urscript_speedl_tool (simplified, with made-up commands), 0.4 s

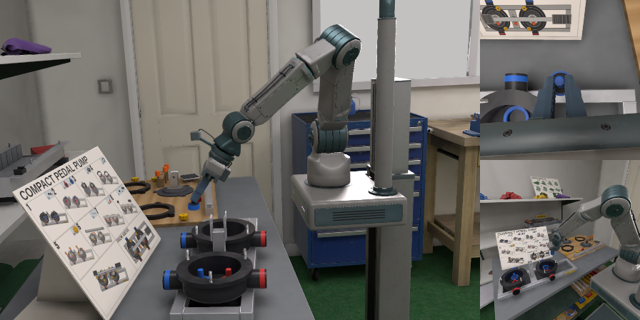R -138 395 1313, -56 83 0, -1 0 100, 11. Base. Camera 1399, -1 22 98, 100 4 0

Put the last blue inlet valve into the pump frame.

speedl(in_tool([-0.099, -0.178, -0.023, 0.00, 0.00, 0.00]), a=5)
rq_move(255)
set_base([0.000, 0.000, 0.000])
